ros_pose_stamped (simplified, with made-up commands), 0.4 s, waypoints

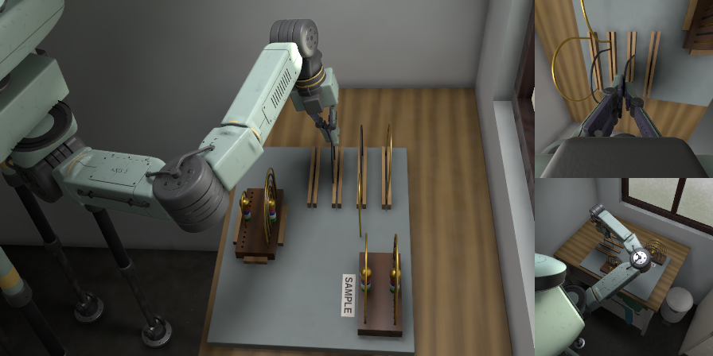R 642 339 156, 22 8 -97, -91 -33 -24, 2. Base. Camera 1046 -574 1126, -36 57 -74, 90 43 -10
pose: {position: {x: 0.6424, y: 0.3393, z: 0.1558}, orientation: {x: -0.812, y: 0.571, z: -0.068, w: 0.099}}
gripper: {position: 0.0023}
base: {forward: 0.0000, left: 0.0000, turn_left: 0.000}

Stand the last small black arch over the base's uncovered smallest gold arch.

pose: {position: {x: 0.5138, y: 0.2629, z: 0.2109}, orientation: {x: -0.812, y: 0.571, z: -0.069, w: 0.098}}
gripper: {position: 0.0000}
